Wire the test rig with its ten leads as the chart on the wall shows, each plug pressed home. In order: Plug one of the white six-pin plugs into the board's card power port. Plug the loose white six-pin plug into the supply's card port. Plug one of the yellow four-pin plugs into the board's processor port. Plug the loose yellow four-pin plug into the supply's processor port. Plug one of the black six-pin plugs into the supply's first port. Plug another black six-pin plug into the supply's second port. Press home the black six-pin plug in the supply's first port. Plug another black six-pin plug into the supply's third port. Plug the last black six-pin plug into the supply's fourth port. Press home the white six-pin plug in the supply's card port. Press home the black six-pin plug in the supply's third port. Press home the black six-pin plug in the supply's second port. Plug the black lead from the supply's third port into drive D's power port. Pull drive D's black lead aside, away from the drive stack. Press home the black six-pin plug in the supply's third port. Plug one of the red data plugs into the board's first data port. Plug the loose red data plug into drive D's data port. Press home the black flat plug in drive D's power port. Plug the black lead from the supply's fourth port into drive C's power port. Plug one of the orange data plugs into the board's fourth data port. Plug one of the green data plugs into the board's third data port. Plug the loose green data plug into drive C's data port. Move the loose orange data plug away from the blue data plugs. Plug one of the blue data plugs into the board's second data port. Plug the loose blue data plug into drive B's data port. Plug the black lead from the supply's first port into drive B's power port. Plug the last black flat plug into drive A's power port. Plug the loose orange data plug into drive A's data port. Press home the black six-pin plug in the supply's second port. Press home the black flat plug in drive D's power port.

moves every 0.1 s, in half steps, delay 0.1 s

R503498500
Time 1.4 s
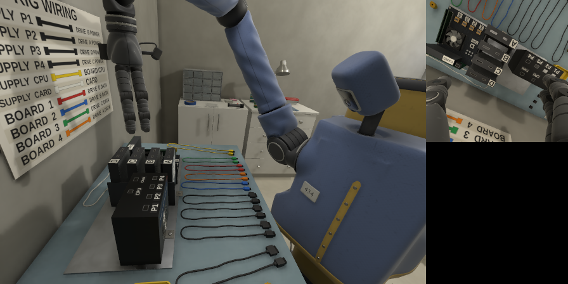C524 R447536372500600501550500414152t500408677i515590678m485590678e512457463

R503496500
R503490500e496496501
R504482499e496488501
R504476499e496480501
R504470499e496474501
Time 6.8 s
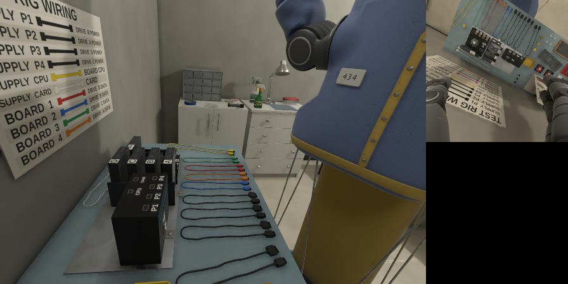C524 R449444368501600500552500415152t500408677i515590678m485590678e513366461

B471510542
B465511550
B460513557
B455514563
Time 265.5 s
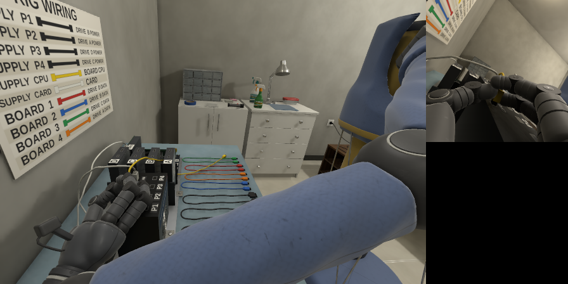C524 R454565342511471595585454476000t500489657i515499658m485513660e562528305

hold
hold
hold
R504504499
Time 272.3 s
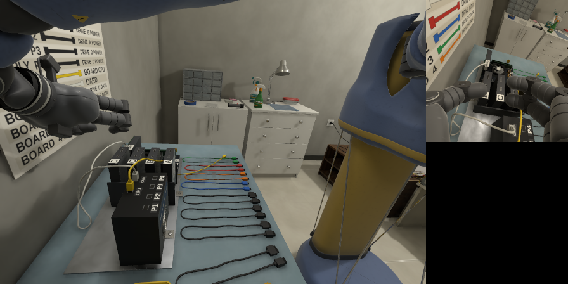C524 R436541359501556583597478513028t500474658i515524660m485524660e556464303

R508504506466508508500e475452538
R511506503467510507500e474452542
R511506500467510507500e474454545
R513506499466512505500e475452546
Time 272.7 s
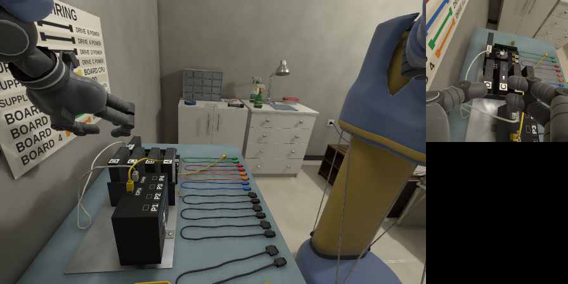C524 R438543359502574567599487511028t500474658i515524660m485524660e554453308

R514506495466512505500e474456548
R516504493466514505500e475460546
R519502490467514504500e475460549
R519502487467514504500e475464549
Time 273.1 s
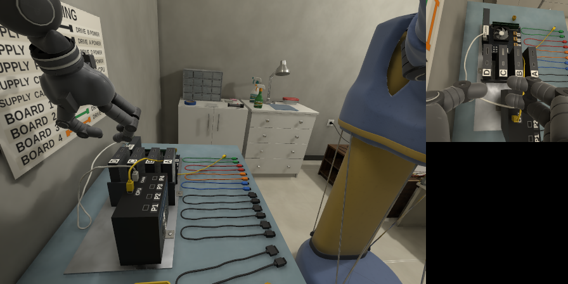C524 R440545357504588547600494504028t500474658i515524660m485524660e552442315

R519502487467516501500e475468552
R520500486467516501500e472470552
R519498485469516500500e477472551
R519496482470516501500e477472551
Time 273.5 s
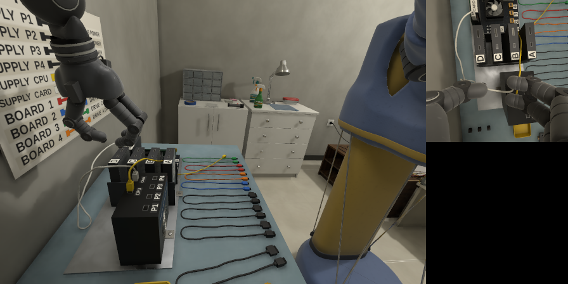C524 R444546353506597525600495494028t500474658i515524660m485524660e550432323

R519494482472516500500e477476551
R519492482472516500500e477482548
R519492482472514497500e477486548
R519490482473514498500e475488546
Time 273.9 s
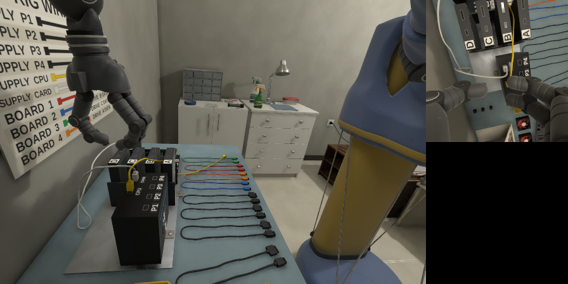C524 R448546348508600504598493483028t500474658i515524660m485524660e549425330

R517488483475516497500e478488544
R517488483476514495500e478492544
R516488485477512497500e478492544
R514488486480512497500e478494541
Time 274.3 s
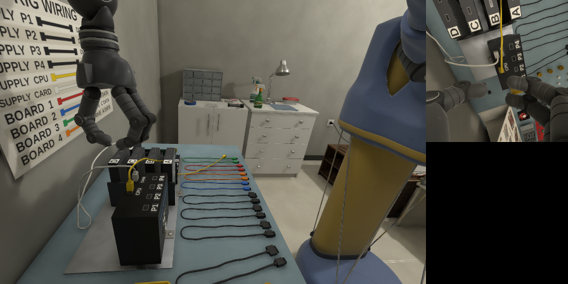C524 R451544343509598485596487475028t500474658i515524660m485524660e547420337

R513486487480512497500e478498538
R511486489482512496500e480500537
R511488492484510496500e480504534
R510488490486508497500e483502531
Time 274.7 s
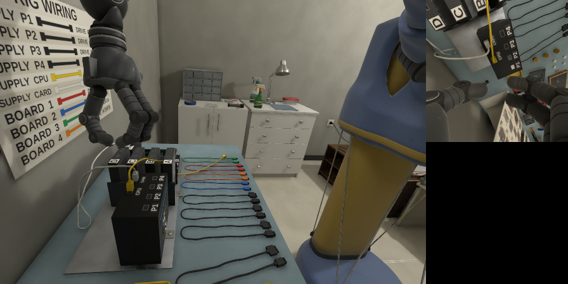C524 R453542339509595471593481468028t500474658i515524660m485524660e546417342

R510488490486508497500e484504527
R510488493489506497500
R507490496490506498500
R506490497493504498500
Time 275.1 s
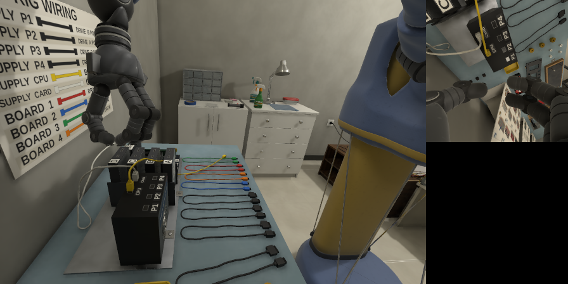C524 R455540337510592462591476465028t500474658i515524660m485524660e546414346

R504492499494502497500
R504494499496502499500
hold
hold
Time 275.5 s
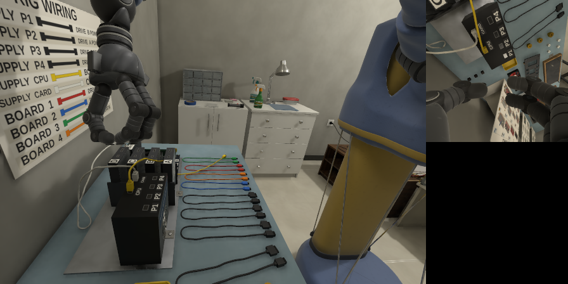C524 R455539336510591459590474464028t500474658i515524660m485524660e545413349

hold
Rt500495505i500505505m500505505
Rt500477517i500523516m500523516
R503496503t500456520i500547519m500547519
Rt500446512i500551512m500551512
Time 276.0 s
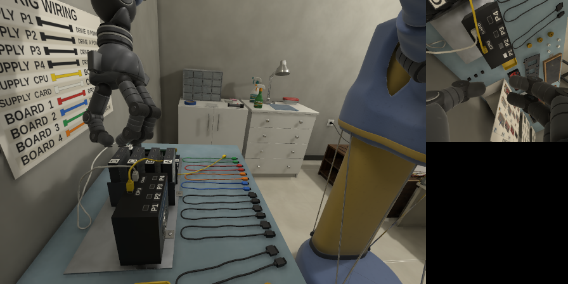C524 R455539336510591459590474464044t500466666i515532668m485532667e545413349

Rt500460502i500541502m500541502
Rt500478497m500521498
Ri500509498m500509498
hold
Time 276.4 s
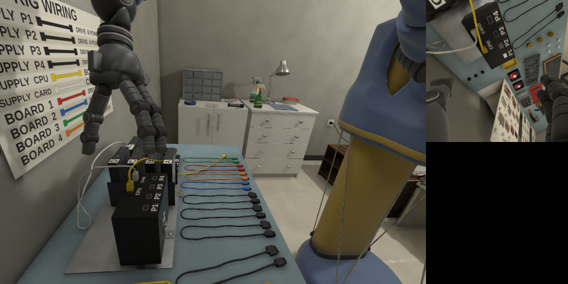C524 R455539336510591459590474464152t500411678i515588679m485588679e545413349

R503498503t500501499i500499499m500498499
R499518501t500510500i500490500m500489500e481514521
R496544499t500511500i500488500m500488500e474522528
R492560497t500511500i500489500m500489500e471536519
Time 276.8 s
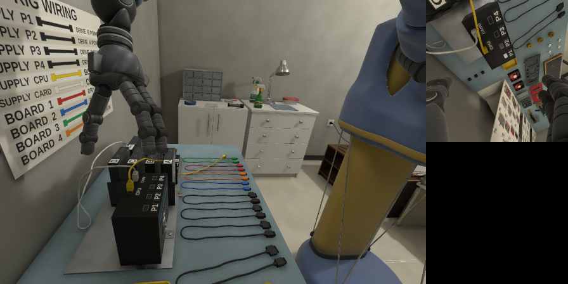C524 R455541336510591459590474464150t500413677i515586678m485585678e544413350

R492562497501500501500t500508499i500490499m500489499
R494538497t500506500i500489500m500489500
R501512501t500505500i500489500m500488500
Rt500506500i500488500m500488500
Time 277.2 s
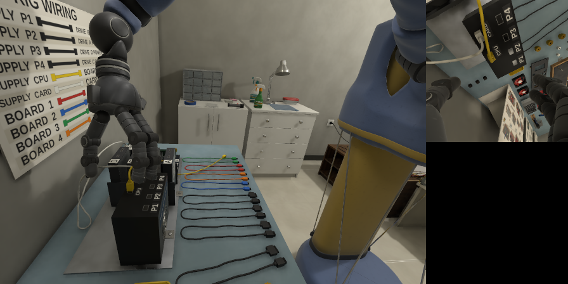C524 R453553335510591459590474464122t500425677i515570678m485569678e540419351

Rt500508500i500489500m500488500
Rt500508499i500489500m500488500
Rt500509499i500488500m500488500
Rt500509500i500488500m500488500
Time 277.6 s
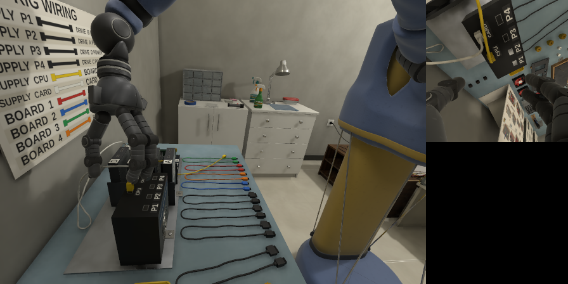C524 R453553335509591459590475464099t500434677i515557678m485554678e541419351

Rt500509500i500488500m500488500
Rt500510500i500488500m500488500
Rt500509500i500488500m500488500
Rt500512500i500488500m500488500
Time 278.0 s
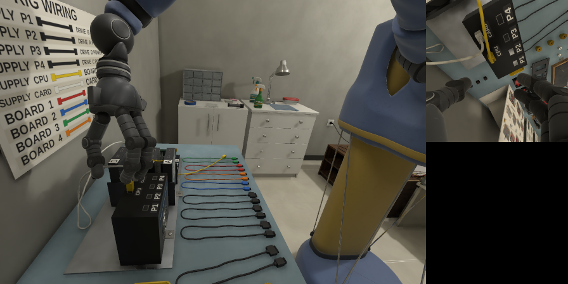C524 R453553335509591459590475464073t500445677i515542678m485540678e541419351

R501496501t500512500i500489500m500495500
Rt500512500i500494500m500495500
Rt500512500i500496500
Rt500508500i500499500m500499500
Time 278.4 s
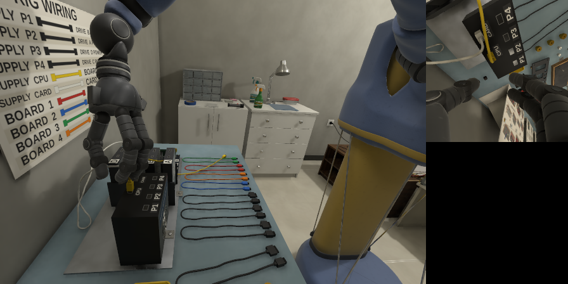C524 R453553335509591459590475464047t500460677i515529678m485530678e540419351

Rt500504499i500495499m500495499
Rt500502500i500499500m500499500
Rt500504499i500497499m500498499
Rt500511497i500493498m500493498
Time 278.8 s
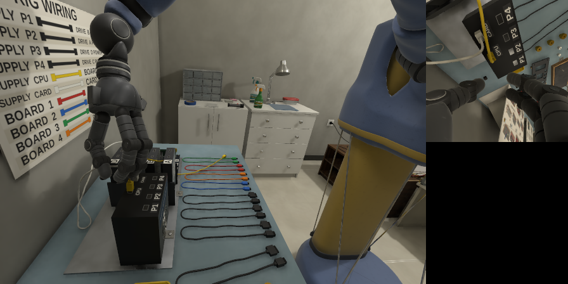C524 R453553335509591459590475464036t500468676i515526678m485526678e541419351

Rt500499500i500501500m500501500
Rt500499501i500504501m500503501
Rt500497502
hold
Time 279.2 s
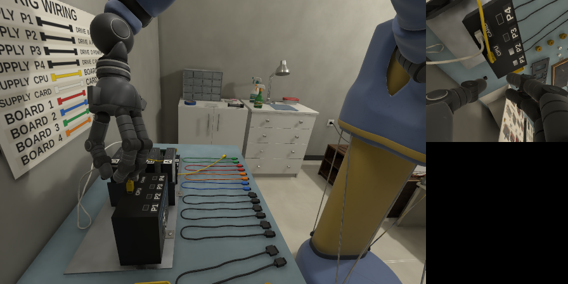C524 R453553335509591459590475464033t500471676i515526678m485526678e541419351

hold
R504516510499502501500t500502500i500498500m500498500
R507536518m500499500
R507540524497500500500t500509497i500493498m500493498
R505532523t500502500i500498500m500499500
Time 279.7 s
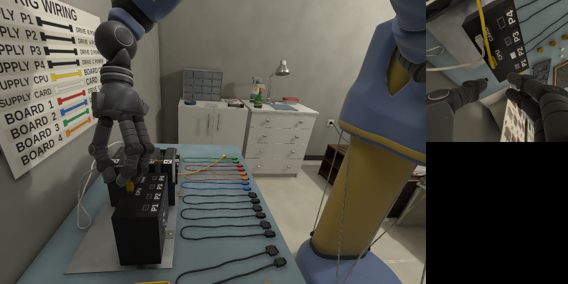C524 R453557336509591459590475463031t500472677i515526678m485526678e539421351

R505526520t500508497i500493498m500493498
R507518513t500499501i500500501m500500501
R504508507t500505499i500496499m500497499
Rt500496502i500502501m500503501
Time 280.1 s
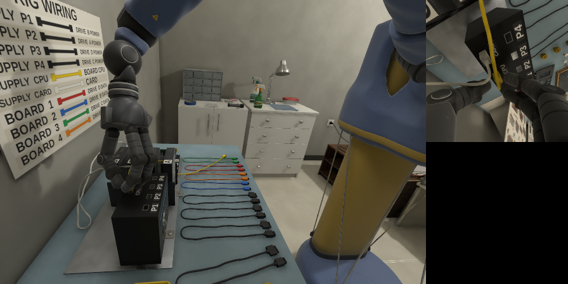C524 R454564340509590458590474464020t500479675i515521677m485521677e537424352

R503496503t500497502i500502501m500502501
hold
hold
hold
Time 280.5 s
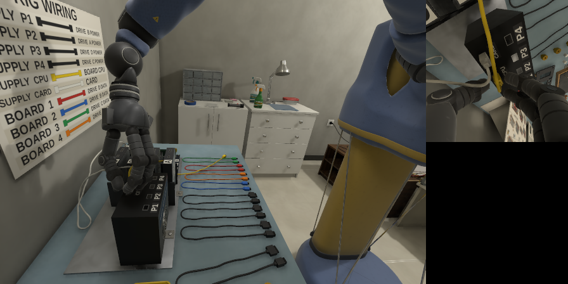C524 R454564340509590458590474464025t500475677i515523678m485523678e537425352

Rt500506500i500495500m500495500
hold
Rt500506500i500495500m500495500
Rt500506500i500495500m500495500
Rt500506500i500495500m500495500
